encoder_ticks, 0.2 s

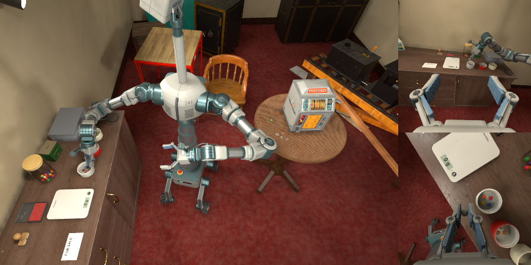R joints 28 63 -9 118 -121 100 41, 465 -429 148, 38 -9 -92, -24 -97 -1, 14. L joints 80 55 -66 121 -61 30 -21, 446 23 351, 19 -96 -20, -97 -21 9, 96. Torso joints 364. Base. Camera 964 338 1275, -60 -15 -79, -24 97 -1
2365,2768,1947,3388,676,3188,2514,14,2961,2674,1298,3429,1351,2389,1807,96,364,0,0,2048

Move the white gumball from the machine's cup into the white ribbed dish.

2369,2766,1943,3386,675,3191,2514,12,2960,2673,1298,3427,1353,2390,1804,96,364,-2,0,2041
